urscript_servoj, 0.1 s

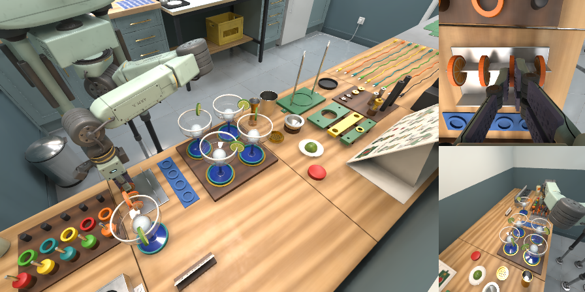R joints -37 105 82 132 73 86 9, 524 -183 61, 0 0 -100, -97 24 0, 6. Torso joints 605. Base. Camera 986 -236 605, -46 49 -74, 76 64 -5
servoj([-0.6422, 1.8370, 1.4311, 2.2978, 1.2798, 1.4930, 0.1503])
rq_move(243)
set_torso([0.605])
set_base([0.000, 0.000, 0.0000])

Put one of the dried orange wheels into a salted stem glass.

servoj([-0.6462, 1.8523, 1.3964, 2.2868, 1.2452, 1.5112, 0.1576])
rq_move(240)
